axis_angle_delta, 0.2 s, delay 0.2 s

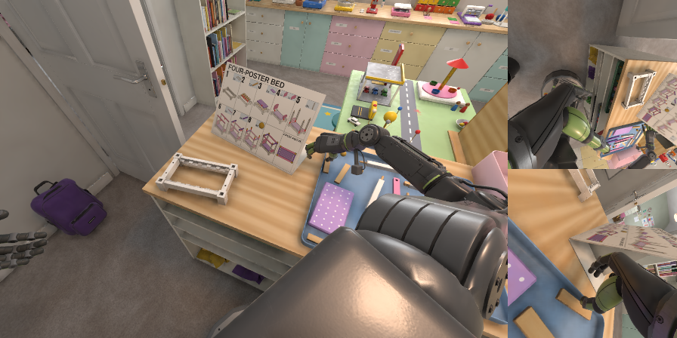R 371 -578 46, 27 -27 -93, 82 57 8, 50, tips 15 14 124, 24 79 125, 6 79 125, -10 40 66, -22 39 60. L 490 201 242, -22 -96 -18, -17 -14 98, 96, tips 15 12 123, 21 -106 124, 4 -106 125, -13 -107 122, -28 -104 102. Base. Head -37 49. Camera 84 -48 619, 52 -39 -76, -61 -80 0

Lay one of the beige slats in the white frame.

right position: -0.2 -1.8 0.4; rotation: 0.18 0.02 -0.98 0.2; gripper: 5.0; thumb: 0.0 0.0 0.0; index: 0.0 0.1 0.0; middle: 0.0 0.0 0.0; ring: 0.0 0.0 0.0; little: 0.0 0.0 0.0
left position: 0.0 0.0 0.0
base: 0.0 0.0 0.0
